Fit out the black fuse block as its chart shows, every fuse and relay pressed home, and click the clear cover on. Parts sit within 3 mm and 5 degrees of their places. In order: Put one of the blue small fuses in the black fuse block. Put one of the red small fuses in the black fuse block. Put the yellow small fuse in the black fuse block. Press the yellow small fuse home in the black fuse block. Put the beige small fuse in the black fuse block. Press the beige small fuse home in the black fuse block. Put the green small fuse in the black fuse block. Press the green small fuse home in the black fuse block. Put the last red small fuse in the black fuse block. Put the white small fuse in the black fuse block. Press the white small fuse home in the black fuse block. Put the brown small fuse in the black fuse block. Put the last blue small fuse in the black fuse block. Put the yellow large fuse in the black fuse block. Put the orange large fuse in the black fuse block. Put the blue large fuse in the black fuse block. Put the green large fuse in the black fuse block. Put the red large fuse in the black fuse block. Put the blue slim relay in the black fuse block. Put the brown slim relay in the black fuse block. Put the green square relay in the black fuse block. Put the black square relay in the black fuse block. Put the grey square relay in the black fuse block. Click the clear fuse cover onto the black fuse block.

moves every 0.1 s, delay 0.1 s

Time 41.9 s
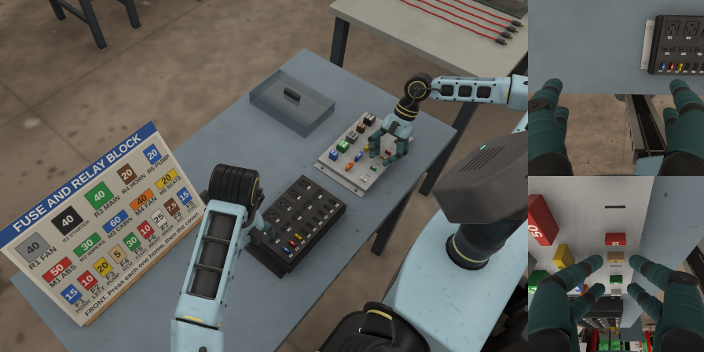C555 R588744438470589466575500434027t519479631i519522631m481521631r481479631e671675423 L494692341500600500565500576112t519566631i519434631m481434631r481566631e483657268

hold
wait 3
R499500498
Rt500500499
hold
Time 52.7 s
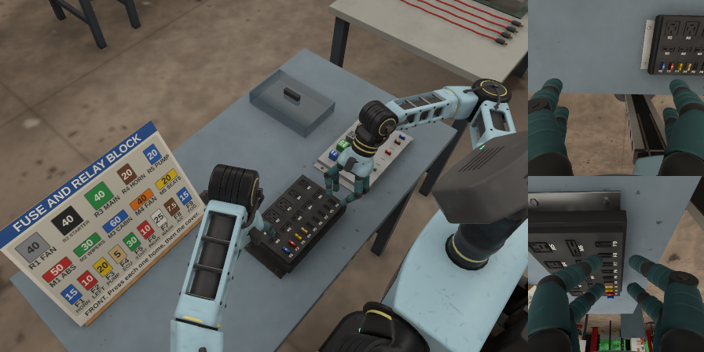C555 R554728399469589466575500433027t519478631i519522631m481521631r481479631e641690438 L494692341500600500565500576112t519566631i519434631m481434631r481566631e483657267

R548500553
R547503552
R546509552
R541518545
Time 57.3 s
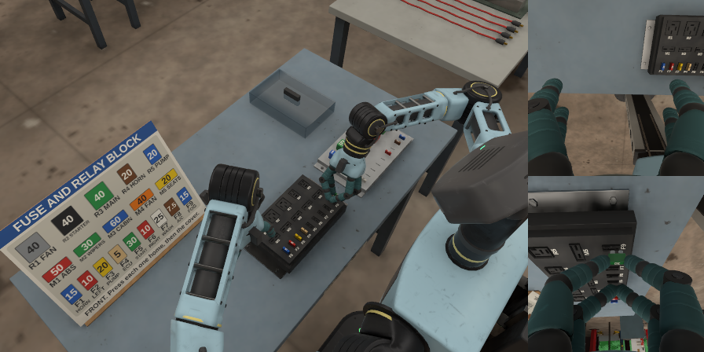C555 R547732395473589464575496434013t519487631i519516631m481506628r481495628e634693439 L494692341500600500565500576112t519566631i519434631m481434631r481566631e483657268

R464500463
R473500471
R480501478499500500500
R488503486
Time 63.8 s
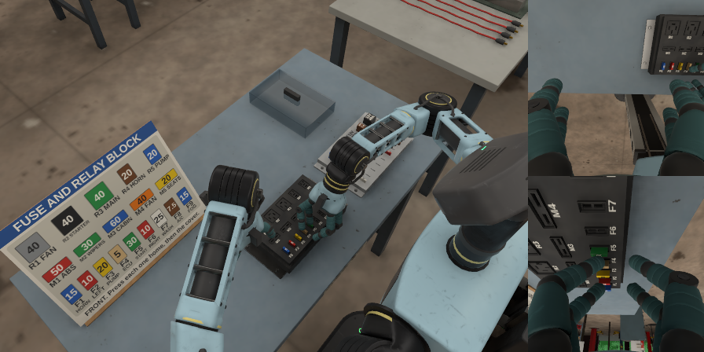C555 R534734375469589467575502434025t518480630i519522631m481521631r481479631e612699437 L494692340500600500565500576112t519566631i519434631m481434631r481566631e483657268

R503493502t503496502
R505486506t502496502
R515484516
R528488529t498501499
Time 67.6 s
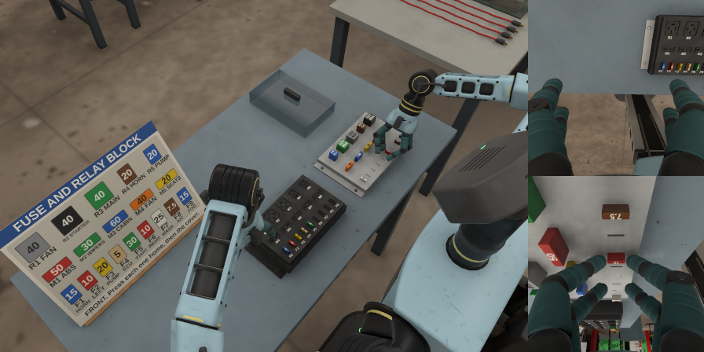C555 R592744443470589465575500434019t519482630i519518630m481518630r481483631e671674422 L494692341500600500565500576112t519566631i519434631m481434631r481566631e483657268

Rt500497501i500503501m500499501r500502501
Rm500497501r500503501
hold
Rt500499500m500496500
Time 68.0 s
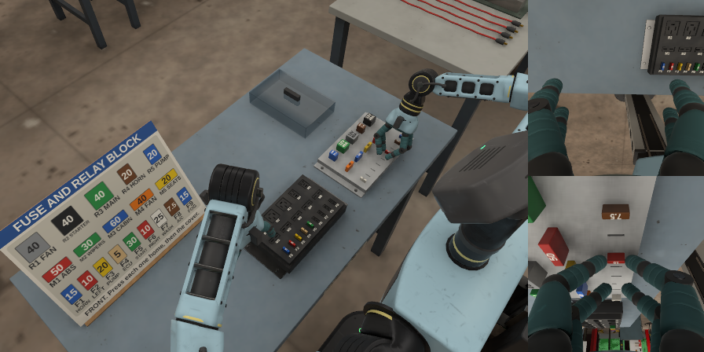C555 R592744443469589465575500434021t519481631i519518631m481513631r481488631e671674422 L494692341500600500565500576112t519566631i519434631m481434631r481566631e483657268

R500498499t500507498i500490497m500493497r500508496
R500493499t500505500i500496500m500498500r500501500
R499488498i500496500
R496481494t500502499i500496499m500497499r500503499
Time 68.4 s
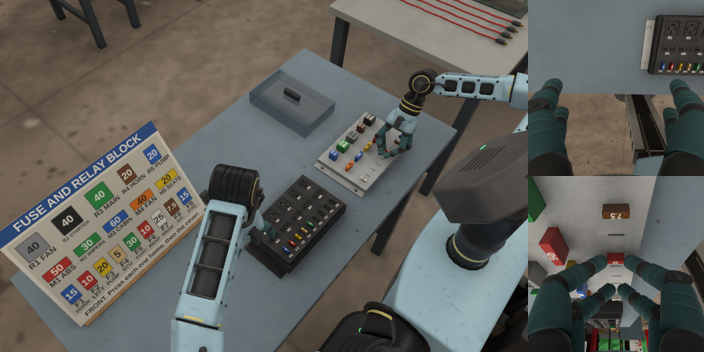C555 R592743443469589465575500434016t519484631i519516631m481509630r481492630e671674422 L494692341500600500565500576112t519566631i519434631m481434631r481566631e483657268

R491477489t500508496i500485494m500488494r500513494
R479475478500500499500t500514493i500477489m500480489r500521488
R468476466m500481490r500519489
R458482457i500478489r500519489
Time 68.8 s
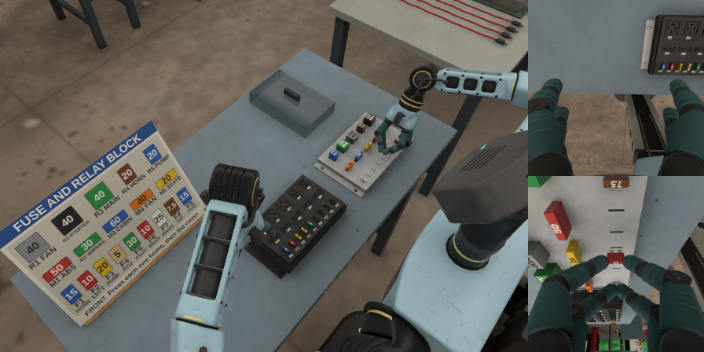C555 R588736438470589465575499434013t519485630i519515630m481506629r481495629e671674423 L494692341500600500565500576112t519566631i519434631m481434631r481566631e483657268

R454488453499500499500m500482490r500518490
R452493451i500477489
R452495450
R452497450
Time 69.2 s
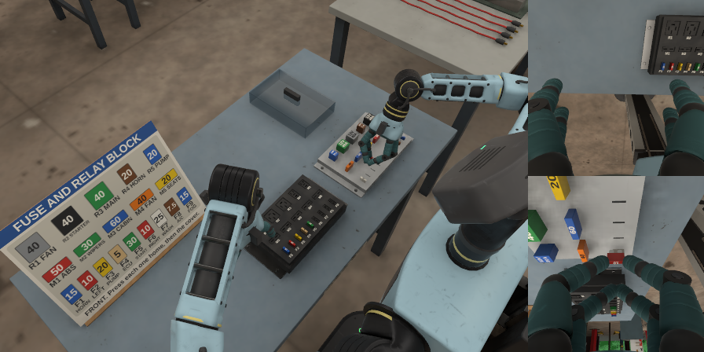C555 R573732423472589465575498434013t519485630i519515630m481506629r481495629e662680430 L494692341500600500565500576112t519566631i519434631m481434631r481566631e483657268

R452498450499500500500
R452499450e446526523
R452499449
R452500449
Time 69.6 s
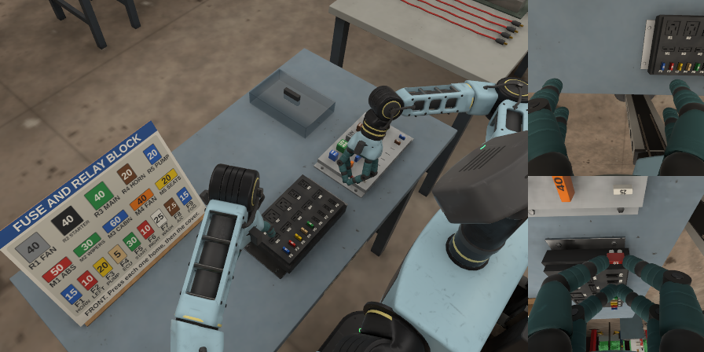C555 R557731407472589464575497434013t519485630i519515630m481506629r481495629e645689437 L494692341500600500565500576112t519566631i519434631m481434631r481566631e483657268

R453500450499500500500
R457500455
R463500461
R472500470
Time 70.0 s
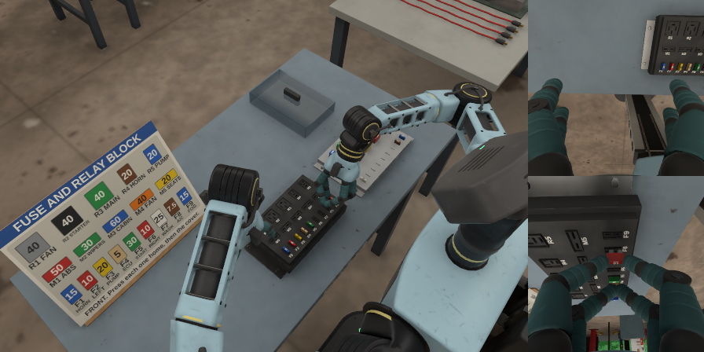C555 R543732392473589464575496434013t519485630i519515630m481506629r481495629e629695440 L494692341500600500565500576112t519566631i519434631m481434631r481566631e483657268

R479501478500500500500
R487502486
R493504491
hold
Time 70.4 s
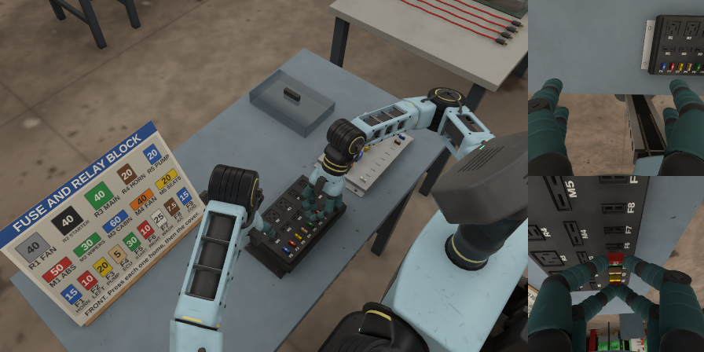C555 R535732384473589463575495434013t519485630i519515630m481506629r481495629e616697438 L494692340500600500565500576112t519566631i519434631m481434631r481566631e483657267

R500502498
hold
hold
hold
hold
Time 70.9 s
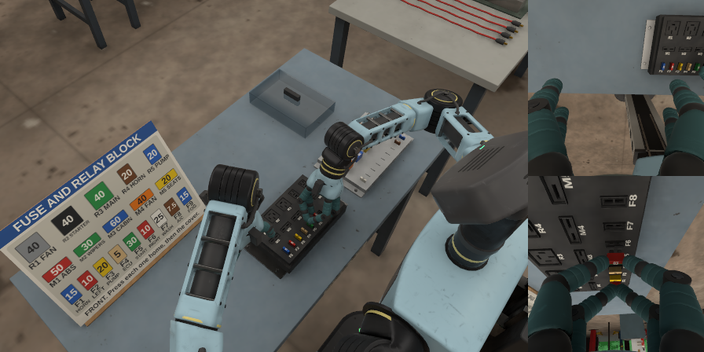C555 R534733383473589463575496434013t519485630i519515630m481506629r481495629e615698438 L494692340500600500565500576112t519566631i519434631m481434631r481566631e483657267

R501500500
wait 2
R501502501t500519491i500468481m500473482r500527482
R501504501t500521490i500465478m500470479r500530479
R501506501t500522489i500465477m500470478r500530478
R501506500
R501505500
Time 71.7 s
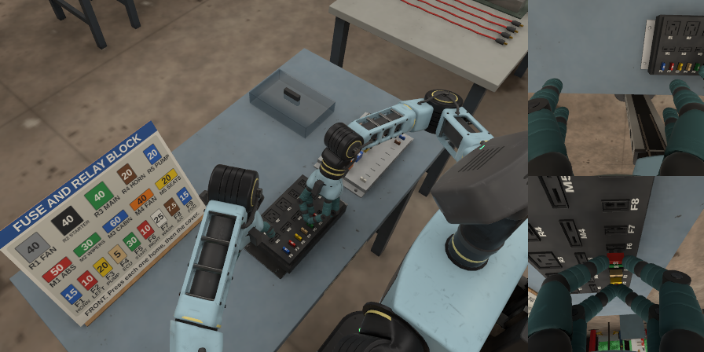C555 R534734383473589463575495434012t519486630i519514630m481505629r481496629e616698438 L494692340500600500565500576112t519566631i519434631m481434631r481566631e483657267

R501504500
R501504500
R501504499
R501505499
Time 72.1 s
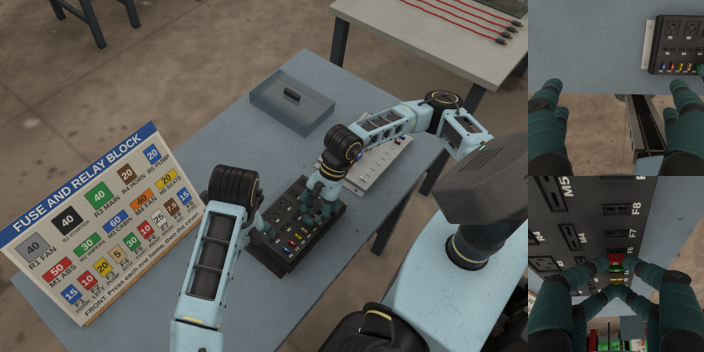C555 R534735383473589463575496434012t519486630i519514630m481505629r481496629e616699438 L494692340500600500565500576112t519566631i519434631m481434631r481566631e483657267

R501506499
R501507500
R501508500
R501509500
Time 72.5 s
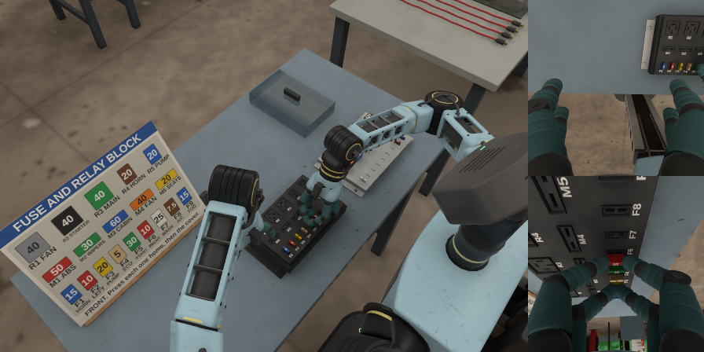C555 R534736383473589464575496434012t518486629i519514630m481505629r481496629e616699438 L494692340500600500565500576112t519566631i519434631m481434631r481566631e483657267

R501509500
hold
hold
hold
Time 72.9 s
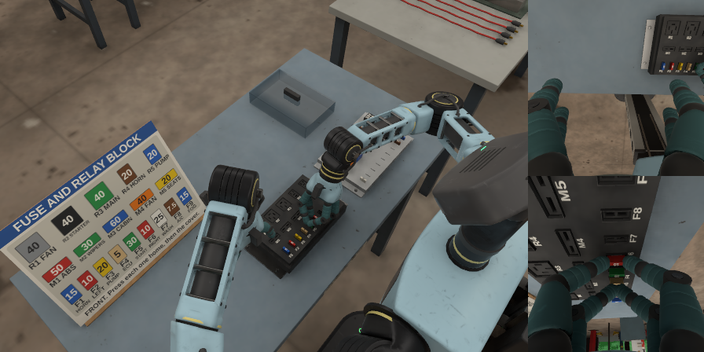C555 R534737383473589464575496434012t518486629i519515630m481505629r481496629e616699438 L494692340500600500565500576112t519566631i519434631m481434631r481566631e483657268

R501503499t500516493i500472484m500476485r500524484
R501501499t500505498i500490496m500491496r500509496
R501500500t500499500i500501500m500501500r500499500
R501498500t500497500i500503500m500503500r500497500
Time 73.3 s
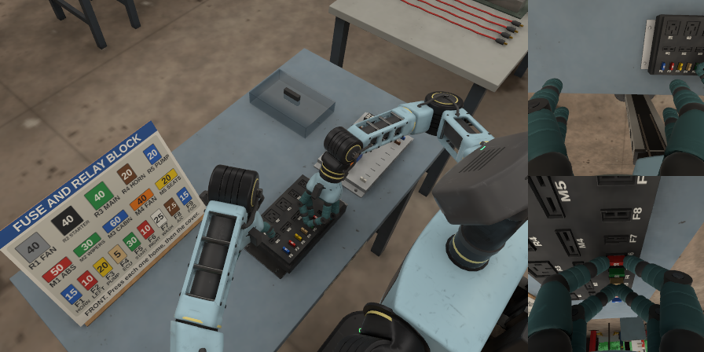C555 R534737383473589464575496434014t518485629i519516630m481506629r481495629e616699438 L494692340500600500565500576112t519566631i519434631m481434631r481566631e483657268

R501493499t500495500i500504500m500505500r500495500
R502487499t500493501i500506500m500511501r500488501
R504480502m500511501r500488501
R509475506t500498501i500502500m500510501r500489501
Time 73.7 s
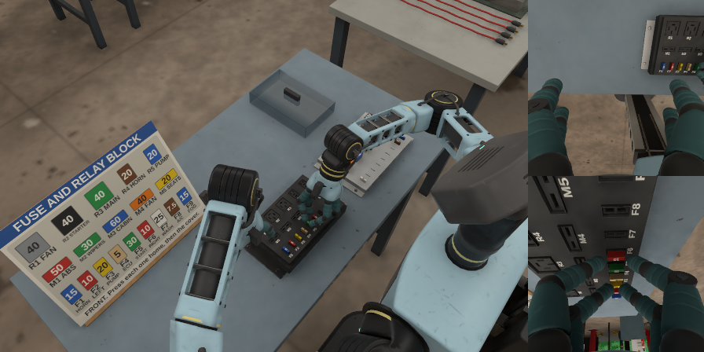C555 R534735383473589464575496434025t518480630i519521630m481513630r481488630e616699438 L494692340500600500565500576112t519566631i519434631m481434631r481566631e483657267

R521476519501500501500t500500501i500500501m500506501
R535481531501500501500
R546488541501500501500
R551494546501500501500
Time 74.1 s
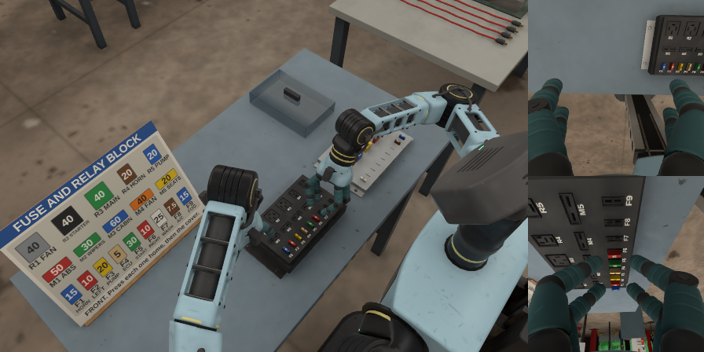C555 R544727392472589464575497434027t518479631i519522631m481521631r481479631e629694440 L493692340500600500565500576112t519566631i519434631m481434631r481566631e483657267

R553498548501500501500
R553502548501500501500
R552509546
R548518543
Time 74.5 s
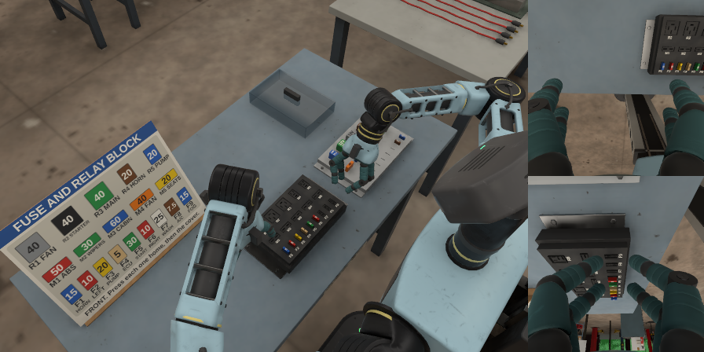C555 R560727409470589465575499433027t518479631i519522631m481521631r481479631e653686435 L494692341500600500565500576112t519566631i519434631m481434631r481566631e483657267

R538528534501500500500
R526534523
R514533512
R507529505
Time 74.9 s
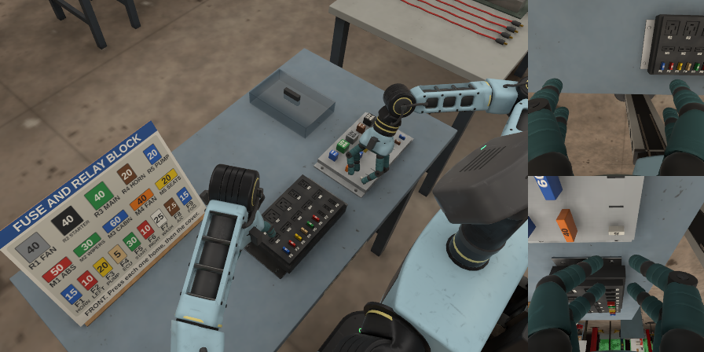C555 R570736418469589465575500434027t518479631i519522631m481521631r481479631e662681430 L494692341500600500565500576112t519566631i519434631m481434631r481566631e483657267

R503521501
R502515499
R501509499
hold
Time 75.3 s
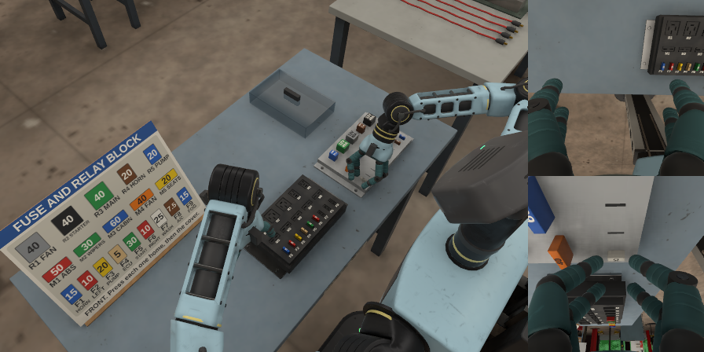C555 R571744419470589466575500434027t518479631i519522631m481521631r481479631e663681429 L494692341500600500565500576112t519566631i519434631m481434631r481566631e483657268

hold
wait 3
Rt500505500i500494500m500494500r500505500
R500499500500500501500t500503500i500497499m500498499r500502500
Rt500506498i500489497m500490497r500509498
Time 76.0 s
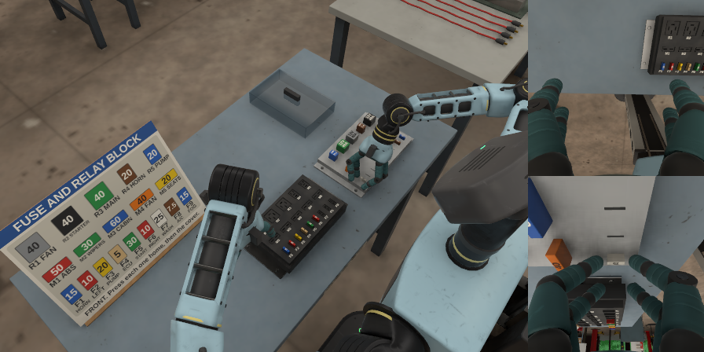C555 R571744418470589466575500433023t518481631i519520631m481519631r481481631e663682429 L494692341500600500565500576112t519566631i519434631m481434631r481566631e483657268

Rt500511496i500481493m500482493r500518494
R501500499t500515494i500476490m500477490r500523490
hold
Rt500514494i500478490r500512494
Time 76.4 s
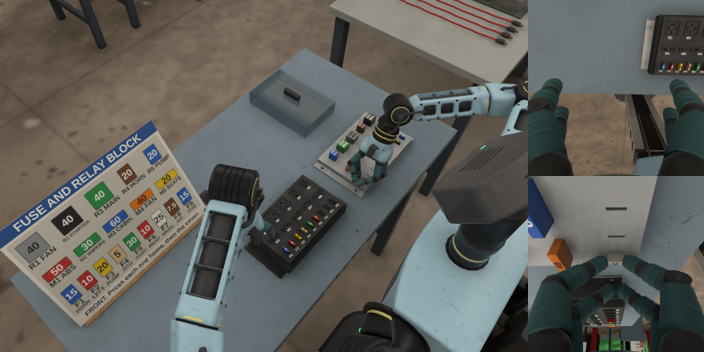C555 R571744419469589466575500433014t518484630i519514630m481506626r481494627e663681429 L494692341500600500565500576112t519566631i519434631m481434631r481566631e483657268

Rm500488495
R500499499
R500498499t501514495
R500494499
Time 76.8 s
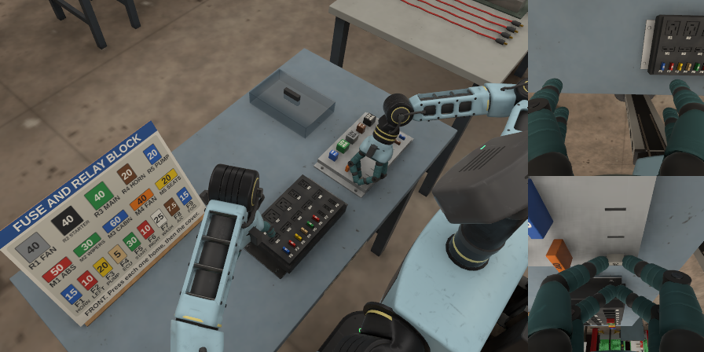C555 R571744419469589466575500433013t518485629i519514630m481505627r481494627e663681429 L494692341500600500565500576112t519566631i519434631m481434631r481566631e483657268

R500488499
R498481496499499500500
R493476492
R481474482499500499500
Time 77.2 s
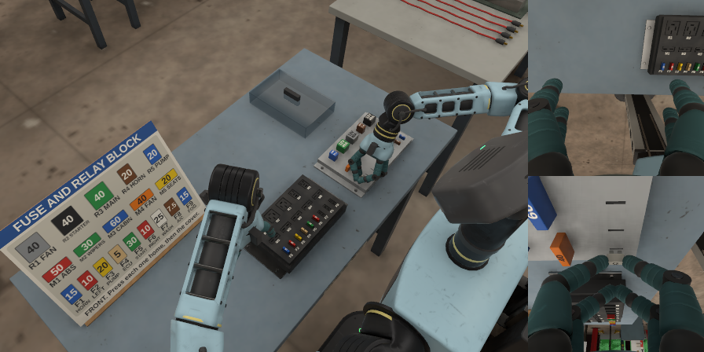C555 R571741418469589466575500433013t519485630i519514630m481505627r481494627e663681429 L494692341500600500565500576112t519566631i519434631m481434631r481566631e483657268

R470475471
R460481462499500498500e457521523
R456488458e447525522
R453493456e439524520
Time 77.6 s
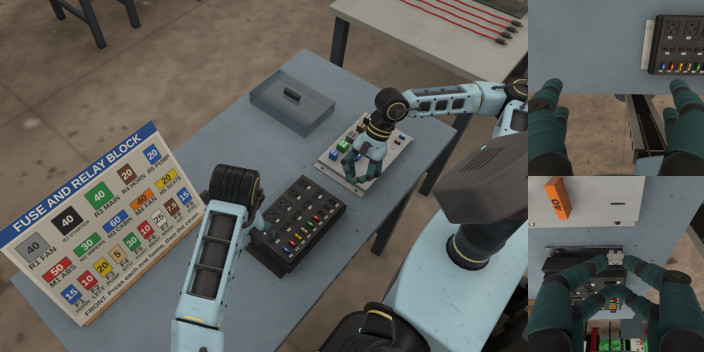C555 R562733411471589465575498434013t519485630i519514630m481505627r481494627e655686434 L494692341500600500565500576112t519566631i519434631m481434631r481566631e483657268

R454497455499500499500
R458499459
R464500465
R472500472
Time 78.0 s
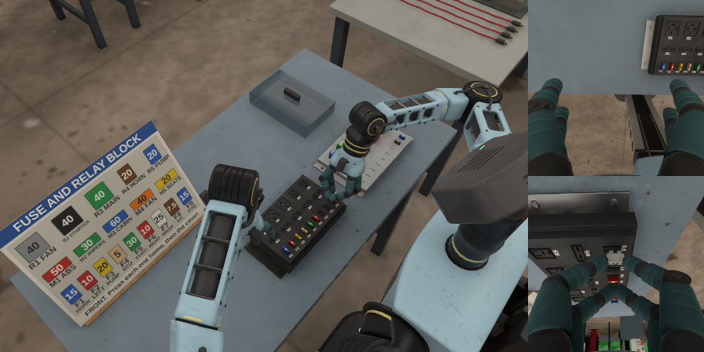C555 R546732395473589464575496434013t519485630i519514630m481505627r481494627e630695439 L494692341500600500565500576112t519566631i519434631m481434631r481566631e483657268

R480500479
R488502486500500500500
R493504492
Rt499514495i501478490m500489494
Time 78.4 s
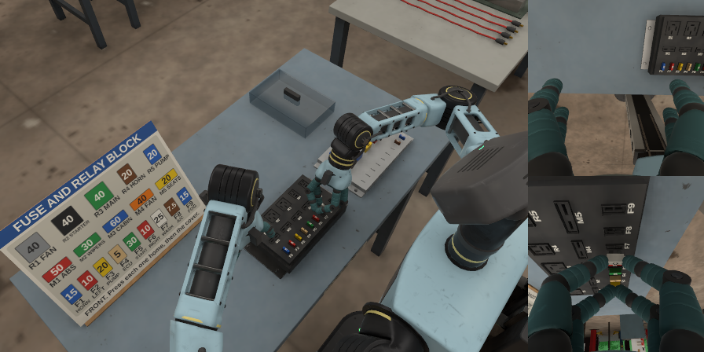C555 R539732388473589464575496434013t519485630i519514630m481505627r481494627e623696439 L494692340500600500565500576112t519566631i519434631m481434631r481566631e483657267

Ri501478490
Ri502478490
Rt500514494i502478490
Ri502478490
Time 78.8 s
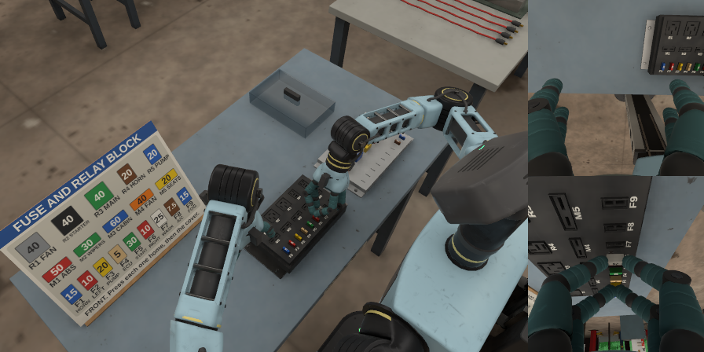C555 R538733388473589464575496434013t518485630i519514630m481505627r481494627e621697439 L494692340500600500565500576112t519566631i519434631m481434631r481566631e483657267

Ri502478490
R501501500t500521490i501469482m500480487r500521487
R502504500t500523488i501466478m500477484r500524484
R502506500t500524488i501464477m500476483r500526483
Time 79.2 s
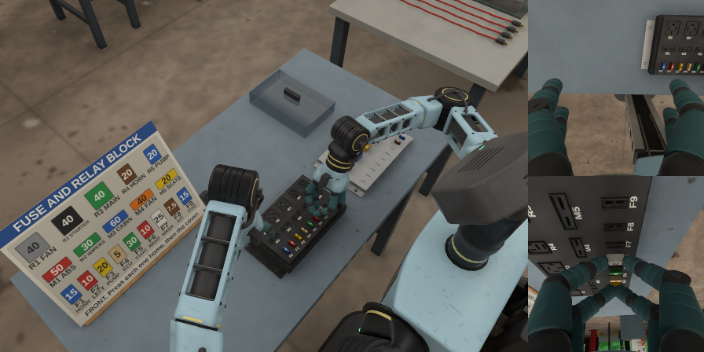C555 R538733388473589464575496434012t518485630i519514630m481504627r481494627e622697439 L494692340500600500565500576112t519566631i519434631m481434631r481566631e483657267

R501507500i501464477m500476483
R501506500i501464477
R501505499i501464477
R501504499i501464477
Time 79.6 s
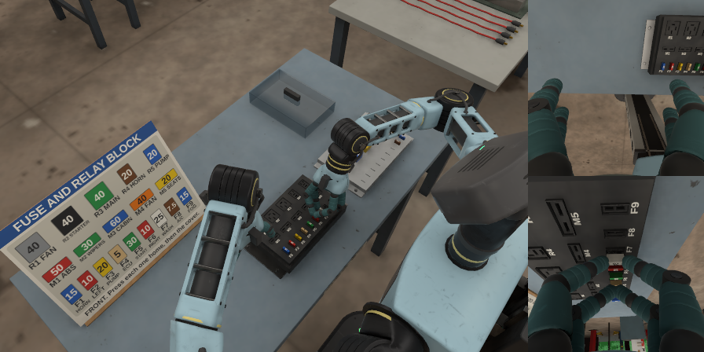C555 R538735388473589464575496434012t518486630i519514630m481504627r481494627e622698439 L494692340500600500565500576112t519566631i519434631m481434631r481566631e483657267

R501504499i501464477
R501504500i501464477
R501505500i502464477
R501506500i502464477
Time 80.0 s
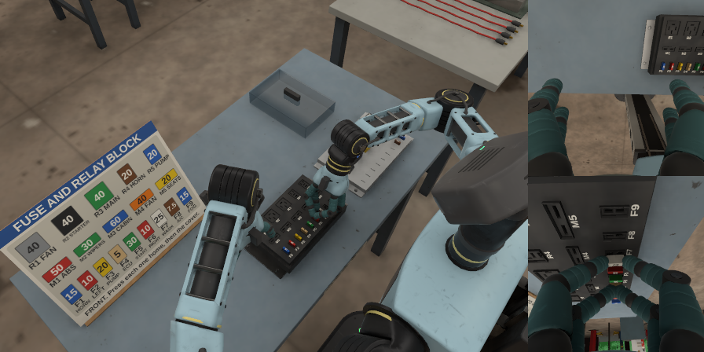C555 R539736388473589464575496434012t518486630i519514630m481504627r481494627e622698439 L494692340500600500565500576112t519566631i519434631m481434631r481566631e483657267

R501507500i502464477
R501508500i502464477
R500507500499500500500i502464477
R501506499i502464477
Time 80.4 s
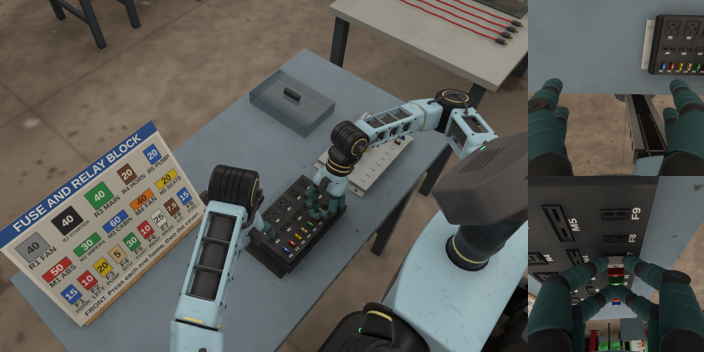C555 R538737388473589464575496434012t518486629i519514630m481504627r481494627e622699439 L494692340500600500565500576112t519566631i519434631m481434631r481566631e483657268

Ri502464477
Ri501464477
Ri501464477
Ri501464477
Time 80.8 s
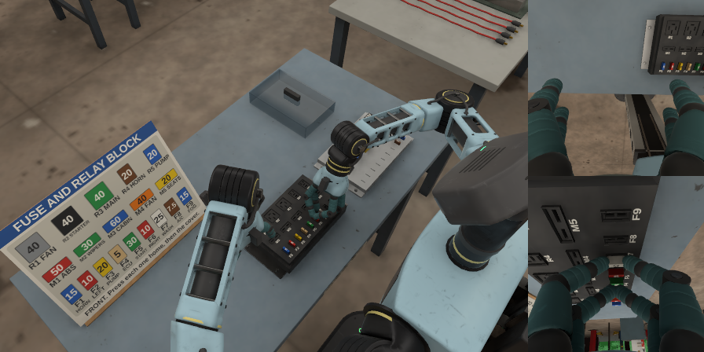C555 R538737388473589464575496434012t518486629i519514630m481504627r481494627e622699439 L494692340500600500565500576112t519566631i519434631m481434631r481566631e483657268

Ri501464477
Rt500517492i501471484m500481488r500520488
R501502499501500502500t500506498i500490496m500493497r500507497
R502499498502500503500t500499500i500501500m500501500r500499500
R502498498502500503500t500497500i500504500m500503500r500497500
R501497499t500496500i500504500m500504500r500496500
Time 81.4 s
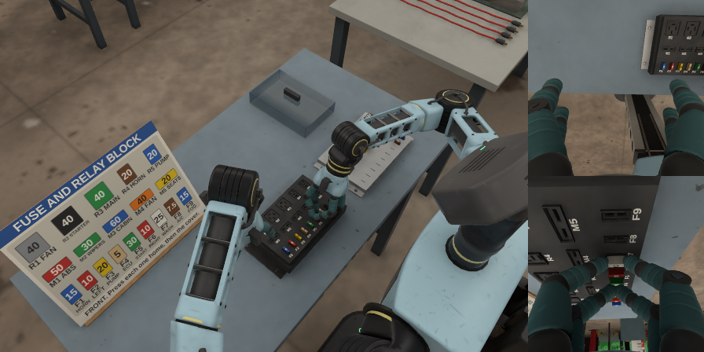C555 R538737388472589465575498434014t518485630i519515630m481505627r481493628e623699439 L494692340500600500565500576112t519566631i519434631m481434631r481566631e483657268

R501494499
R501490499501500501500
R503487497i500502501m500508502r500493502
R505486495t501499501m500510503r500491503
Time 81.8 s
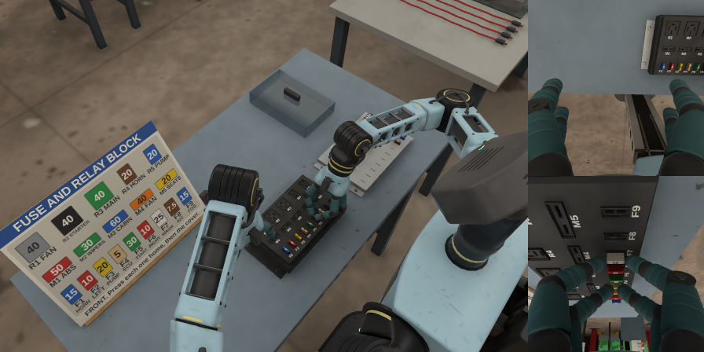C555 R539736388470589466575500434021t518481630i519519630m481509627r481490628e623698439 L494692340500600500565500576112t519566631i519434631m481434631r481566631e483657267

R509489492t501498501i500502501m500510503r500491503
R512495489m500507502
R510502490i500501500r500496501
R506507494m500503501
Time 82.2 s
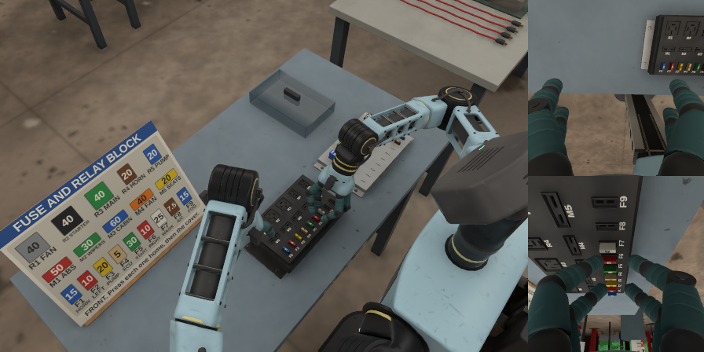C555 R541732386470589466575500434025t519479631i519520631m481518630r481481631e624697439 L494692340500600500565500576112t519566631i519434631m481434631r481566631e483657267

R503510498
R501511499
R501510500t500499501
hold
